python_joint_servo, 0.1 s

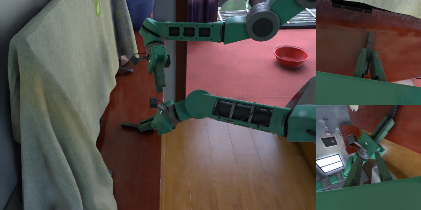R joints 22 -21 52 56 109 -137 28, 403 -187 130, 0 87 -50, 17 -49 -86, 34. L joints -44 0 11 67 135 34 36, 487 -144 10, 75 -34 -57, -40 -91 1, 13. Torso joints 358. Base. Camera 494 571 664, -8 -78 -62, -99 13 -4
right.servo_j([0.381, -0.364, 0.912, 0.973, 1.906, -2.386, 0.493])
right.gripper.move(0.034)
left.servo_j([-0.776, -0.005, 0.192, 1.176, 2.358, 0.590, 0.633])
left.gripper.move(0.013)
torso.move(0.358)
base.move(0.000, 0.000, 0.000)

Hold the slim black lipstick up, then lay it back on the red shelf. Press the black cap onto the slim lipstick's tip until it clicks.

right.servo_j([0.380, -0.362, 0.912, 0.972, 1.905, -2.385, 0.493])
left.servo_j([-0.775, -0.004, 0.188, 1.174, 2.353, 0.583, 0.642])
left.gripper.move(0.030)
